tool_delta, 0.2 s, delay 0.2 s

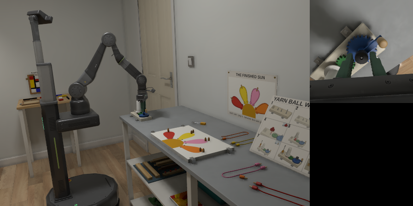R -113 474 1908, 0 100 1, -25 1 -97, 34. Base. Camera 551, -1 22 98, 100 6 0

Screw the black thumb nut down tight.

R500500500500500500486 B500500500
